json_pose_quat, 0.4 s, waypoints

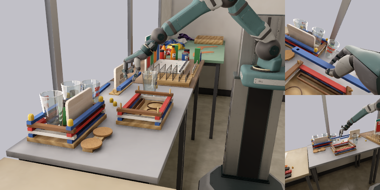R 357 -627 969, 36 -1 -93, -5 -100 0, 8, tips 16 30 124, 16 61 125, 7 44 66. Base. Camera 1560 -268 1312, -92 -23 -32, -24 97 1
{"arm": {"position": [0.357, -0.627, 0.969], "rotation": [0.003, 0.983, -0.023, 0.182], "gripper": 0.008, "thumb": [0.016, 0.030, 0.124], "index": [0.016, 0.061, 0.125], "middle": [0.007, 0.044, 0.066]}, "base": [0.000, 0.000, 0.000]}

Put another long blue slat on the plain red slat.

{"arm": {"position": [0.361, -0.624, 0.920], "rotation": [0.007, 0.983, -0.018, 0.181], "gripper": 0.000, "thumb": [0.016, 0.034, 0.123], "index": [0.016, 0.056, 0.124], "middle": [0.007, 0.044, 0.067]}}
